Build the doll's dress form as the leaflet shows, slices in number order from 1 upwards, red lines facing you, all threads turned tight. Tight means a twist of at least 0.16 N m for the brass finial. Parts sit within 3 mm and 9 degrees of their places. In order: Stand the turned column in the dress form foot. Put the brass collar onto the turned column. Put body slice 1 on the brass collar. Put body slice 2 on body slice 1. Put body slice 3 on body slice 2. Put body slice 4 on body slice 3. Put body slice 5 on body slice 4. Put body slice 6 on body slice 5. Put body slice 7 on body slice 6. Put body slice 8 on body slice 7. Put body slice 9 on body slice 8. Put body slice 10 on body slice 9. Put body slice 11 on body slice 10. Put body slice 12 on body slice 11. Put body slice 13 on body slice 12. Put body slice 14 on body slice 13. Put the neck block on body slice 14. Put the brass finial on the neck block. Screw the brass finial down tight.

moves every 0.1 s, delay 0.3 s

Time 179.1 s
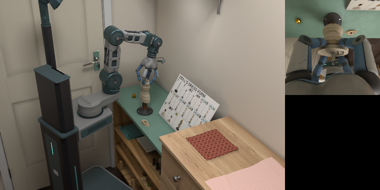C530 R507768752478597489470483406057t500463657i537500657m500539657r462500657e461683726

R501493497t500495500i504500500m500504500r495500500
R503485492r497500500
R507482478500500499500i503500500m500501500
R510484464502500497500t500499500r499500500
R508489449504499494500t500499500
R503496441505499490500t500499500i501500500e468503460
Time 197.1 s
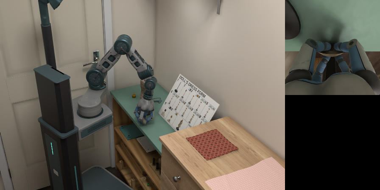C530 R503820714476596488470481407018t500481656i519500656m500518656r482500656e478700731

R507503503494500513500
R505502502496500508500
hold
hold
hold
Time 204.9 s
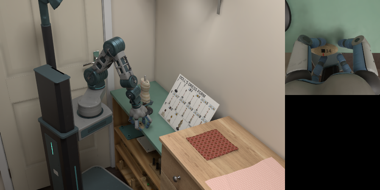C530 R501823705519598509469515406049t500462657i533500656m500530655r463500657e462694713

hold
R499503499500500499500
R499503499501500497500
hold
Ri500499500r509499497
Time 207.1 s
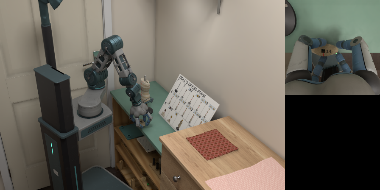C530 R503819706521597510470516406044t500464657i527500655m500527655r462500657e459692715

R501458506
R502453510500500501500
R502450512
R503449514
R503449516500500501500
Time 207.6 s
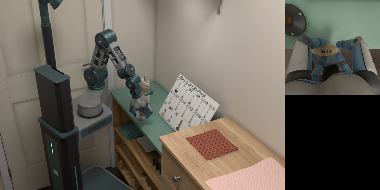C530 R503801708522597510469516406044t500464657i527500655m500527655r462500657e446685725

R503449518500500502500
R503450519
R504451521
R505453524
R505455528500500501500
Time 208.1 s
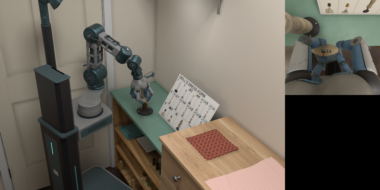C530 R504775716520598509469515406044t500464657i527500655m500527655r462500657e430682735

R506459532
R507468539500500501500
R508478545
R507492542501500501500
R505503533501500501500
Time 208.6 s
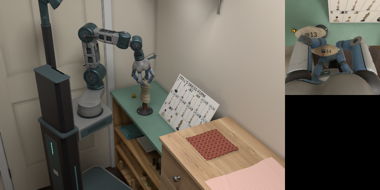C530 R507753732519598508468514406044t500464657i527500655m500527655r462500657e424682737

R503505518
R501502507
hold
hold
hold
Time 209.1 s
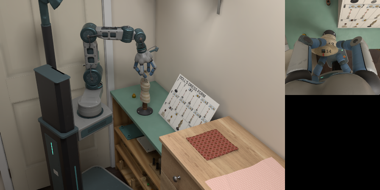C530 R509752746518598509468514406044t500464657i527500655m500527655r462500657e425682736

R501502500500497500500t500505499r511501497
R502505500500495500500
R502508500500496500500
R501511500500498500500
R500512500
R500512500
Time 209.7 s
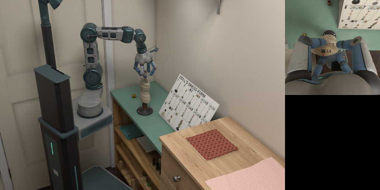C530 R509753746518598510472514405045t500463657i527500655m500527655r463500657e426682736

R500512500
R499512500
R500512500
R500511500
R500510500
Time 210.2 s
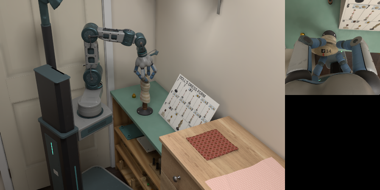C530 R509760746518598510473514405045t500463658i527500655m500527655r463500657e427682736

R500509500
hold
hold
hold
hold
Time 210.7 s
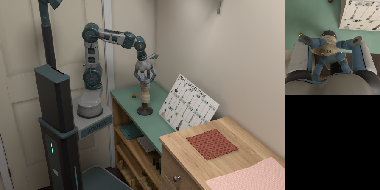C530 R509765746518598510473514405045t500463658i527500655m500527655r463500657e428682736

Rt500504499r508501498
R500500500500499500500t500501500r503500499
Rt500499500i501500500m500501500r499500500
Rt500497500i504500500m500504500r497500500
Rt500495500i506500500m500506500r495500500
Rt500489500i515500502m500515502r489500500
Rt500492500i515500502m500515502r491500500
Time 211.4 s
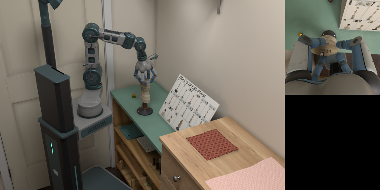C530 R509765746518598510474514404048t500461658i528500655m500528655r461500657e428682736

Rt500497500i512500502m500512502r497500500
hold
R500495500t500506500i496500501m500497501r511500500
R500485501i495500500
R503477509499495500500t500506500i495500500m500495500r505500500
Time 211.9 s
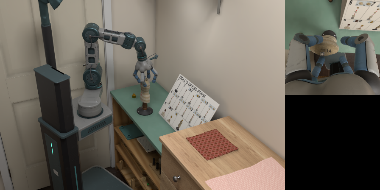C530 R509765746518598510474514404073t500453658i545500657m500545657r452500657e428682736

R507475522497485500500t500503500i499500500m500498500
R515484535494473501500t500508498i488500497m500489497r511500497
R522499542491462503500t500503500i497500500m500497500r502500500e539507512
R528515542491455504500t500508498i489500497m500489497r511500497
R529525537492453505500t500499500i503500501m500502501r496500501
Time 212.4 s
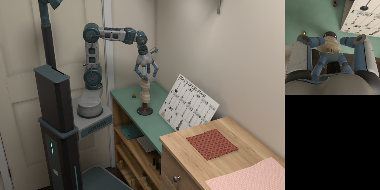C530 R512755754516598509494510401058t500461657i538500657m500538657r463500657e432682736

R531532529493453505500m500503501r496500501
R531537523495452505500t500496501
R531542520497454504500
R532546516499459502500
R533551512500470500500
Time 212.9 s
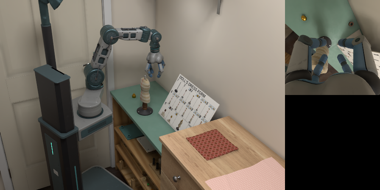C530 R526768771502600501570500428054t500463657i536500657m500536657r464500657e459690746

R533553509501484499500
R531554506
R529555504
R523550501e526530505
R515540500
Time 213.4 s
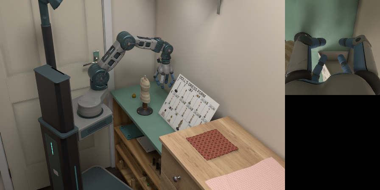C530 R543794778499600500594501466056t500462657i537500657m500537657r463500657e481704752

R508526499
hold
R501503498500500499500
hold
R500500500
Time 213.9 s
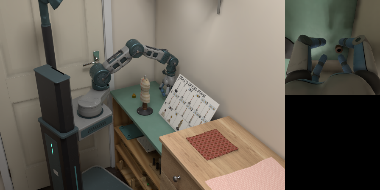C530 R550812779499600500594501466056t500462657i537500657m500537657r463500657e490714754

R501500499
R504503493
R507508487
R506515487
R503519493
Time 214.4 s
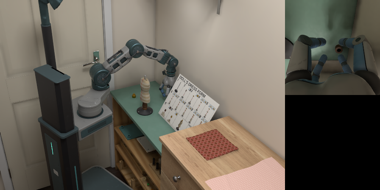C530 R550812778500600500594500466056t500462657i537500657m500537657r463500657e490714754

R501518498
R501514499
R501507500
R500502500
hold
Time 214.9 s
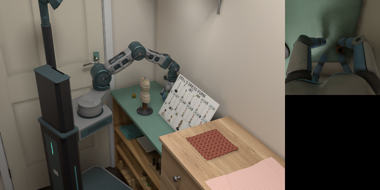C530 R552820774500600500594500466056t500462657i537500657m500537657r463500657e494718753

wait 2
Rt500511500i489500500m500489500r511500500
hold
Rt500512500i488500500m500488500r512500500
Rt500512500i501500500m500501500r512500500
Rt500504500i496500499m500496499r503500500
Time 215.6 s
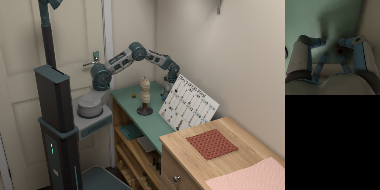C530 R552821774500600500594500466045t500468658i532500657m500532658r468500657e494718753

R499499500t500500499i491500497m500491497r502500498
R500491500t500500497i486500495m500486495r504500496
R499481501t500503497i485500494m500485494r507500496
R495470503
R490461506
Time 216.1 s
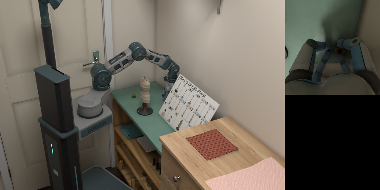C530 R552820774500600500594500466033t500478657i530500658m500530658r478500656e494717753

R484452508r501500499
R480447508
R478445505
R477444502e469477496
R477444498
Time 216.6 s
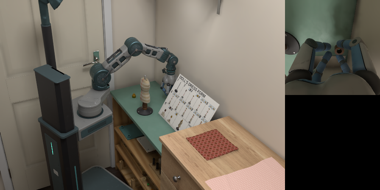C530 R547801776500600500594500466029t500481654i529500658m500529658r485500653e484706752

R476444495
R476445490
R475447485
R473449479
R471453475
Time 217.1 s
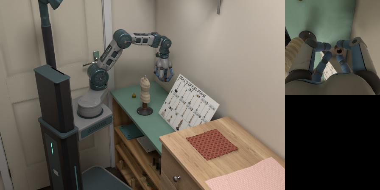C530 R535772776501600500594499466029t500481654i529500658m500529658r485500653e467693748

R467461469
R463471465
R458485463
R457498466
R464507474
